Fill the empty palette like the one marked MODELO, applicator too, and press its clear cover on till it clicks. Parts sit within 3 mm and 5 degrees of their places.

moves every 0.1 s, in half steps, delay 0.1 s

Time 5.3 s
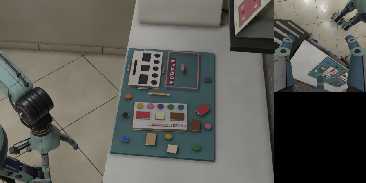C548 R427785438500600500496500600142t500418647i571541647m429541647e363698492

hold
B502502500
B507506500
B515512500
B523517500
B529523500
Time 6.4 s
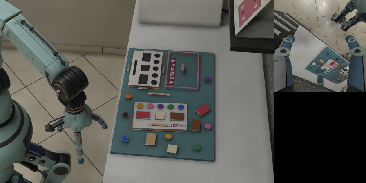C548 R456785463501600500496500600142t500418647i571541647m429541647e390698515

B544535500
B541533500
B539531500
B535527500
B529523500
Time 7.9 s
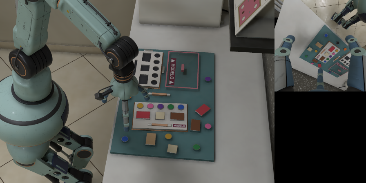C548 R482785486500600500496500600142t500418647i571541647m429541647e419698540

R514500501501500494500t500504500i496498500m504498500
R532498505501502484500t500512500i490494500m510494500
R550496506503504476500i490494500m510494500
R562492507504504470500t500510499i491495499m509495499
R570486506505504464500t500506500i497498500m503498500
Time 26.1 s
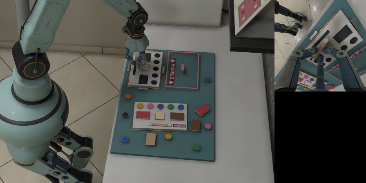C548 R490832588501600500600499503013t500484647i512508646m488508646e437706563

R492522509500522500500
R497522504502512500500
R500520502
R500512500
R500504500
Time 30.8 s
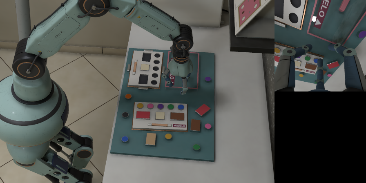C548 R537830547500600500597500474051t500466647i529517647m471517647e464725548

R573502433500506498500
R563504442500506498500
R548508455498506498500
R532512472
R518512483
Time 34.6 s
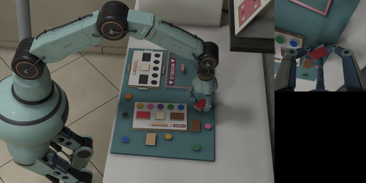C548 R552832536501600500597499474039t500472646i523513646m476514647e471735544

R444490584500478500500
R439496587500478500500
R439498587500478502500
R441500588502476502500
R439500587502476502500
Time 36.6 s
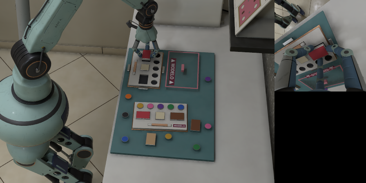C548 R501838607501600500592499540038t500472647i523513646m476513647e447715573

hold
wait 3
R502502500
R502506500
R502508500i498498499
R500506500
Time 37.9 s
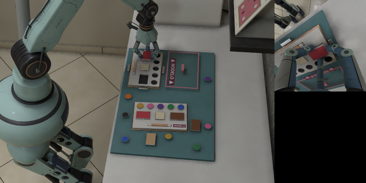C548 R501839607501600500592499540039t500472647i523513646m476513647e449716574

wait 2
R498500500500498500500
R498500498
hold
R500500500t500504499i499499500m503497499
Rt500501500m501499500
Rt500499500i501501500m499501500
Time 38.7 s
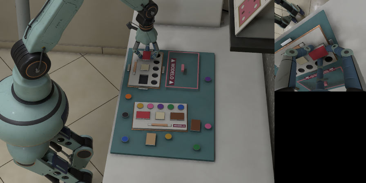C548 R501839607501600500591499541039t500471647i523513647m476514647e448716573

Rt500497500i503502500m497501500
Rt500496500i504502500m497502500
Rm497501500
Rt500499500i502501500m498501500
hold
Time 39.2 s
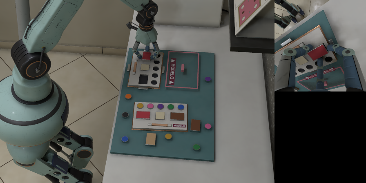C548 R501839607501600500591499541047t500467647i527515647m473515647e448716573

hold
hold
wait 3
R500486500
R501470494500502500500t500501500
R512460472500510500500
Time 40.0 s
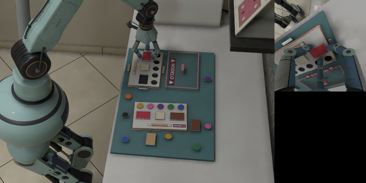C548 R501836606501600500592499540048t500468647i528515647m472516647e447714572

R526462444500520500500
R535476421500526500500
R539490410500530500500
R540498406498530500500
R540500406498530500500
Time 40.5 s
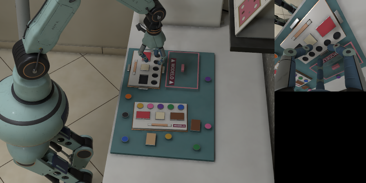C548 R511831585501600500599499517047t500468647i528515647m472516647e447713563

R542500407500530500500
R542500407500528500500
R542500407498528500500
R542500407498530500500
R542500407498530500500
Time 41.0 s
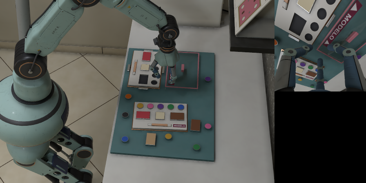C548 R524830557500600500599500486047t500468647i528515647m472516647e453716554

R540500406498530500500
R540502406500530500500
R540500406500528500500
R542500407498528498500
R542500407498530498500
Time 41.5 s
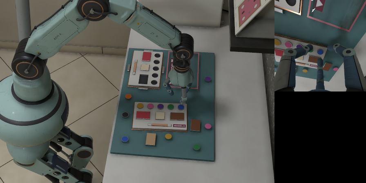C548 R536830531501600500591499459047t500468647i528515647m472516647e461723543

R539502410498528500500
R538504416498526500500
R531506429500522500500
R524506442500518500500
R516510462498512498500
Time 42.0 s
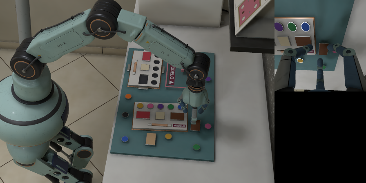C548 R544831512500600500581500441047t500468647i528515647m472516647e468733533

R510510482498508498500
R504506493
hold
hold
R500500500
hold
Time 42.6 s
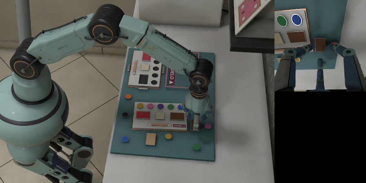C548 R546833510501600500579499438047t500468647i528515647m472516647e469735532

hold
R502512498
R502526498
R502532498
R500532500
R500526500
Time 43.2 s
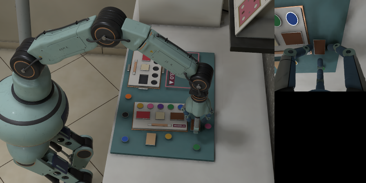C548 R546839510501600500579499438047t500468647i528515647m472516647e471738531

R500518500
R500510500
hold
hold
hold
hold
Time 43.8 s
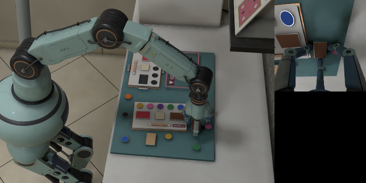C548 R546842510501600500579499438046t500469647i528515647m472516647e472739531

Rt500504500i495498500m505498500
Rt500503499i495498499m505497499
Rt500504499i494497498m506497498
Rt500505499i495497498m505497498
hold
Rm503498499
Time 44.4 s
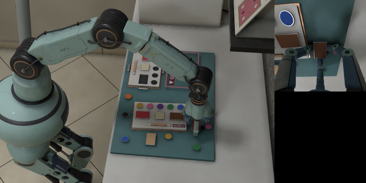C548 R546842510501600500579499438039t500472646i524514646m476514646e472739531

Ri496497499
Ri496496499
hold
R500498500
R500484500
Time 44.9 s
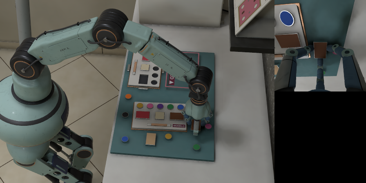C548 R546841510501600500579499438039t500472647i524514646m476514646e472739531

R497468504
R484450519
R469444541
R453460562500498502500
R443482576
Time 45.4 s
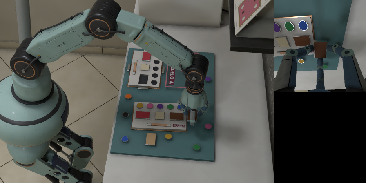C548 R539830518501600499579499439039t500472647i524514646m476514646e464728536

R438494581
R436498583
R436498583502498500500
R436498583
R436500583i497495498
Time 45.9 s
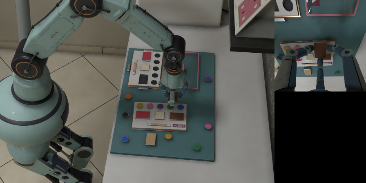C548 R521830540501600500580499440039t500472647i524514646m476514646e452715546

R438500581
R438500581
R436500581500498502500
R439504577
R447512571
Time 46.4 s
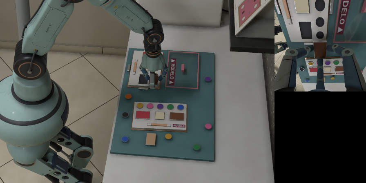C548 R503830562501600499580499441039t500472647i525513646m477514646e441707554

R458524555502500500500
R472532535
R487530516
R497522504m502498500
R500512500
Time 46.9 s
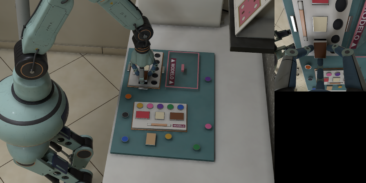C548 R497838570501600500580499441039t500472647i525513646m477514646e442708557

hold
hold
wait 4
R500502500
R500504500500502500500
R500506500
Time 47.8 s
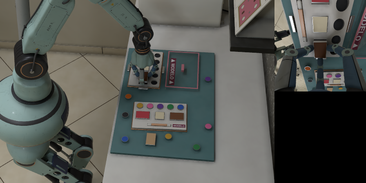C548 R497838570501600500580499440039t500472647i525513646m477514646e443709557

R500506500500502500500
R500506500
R500504500
hold
Rt500505498i497497499m501498499
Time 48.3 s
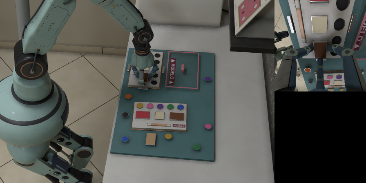C548 R497839571501600500580499439039t500472647i525513646m477514646e444709558

hold
hold
hold
Rt500502500i498498500m501499500
Rt500499500i500499500m501500500
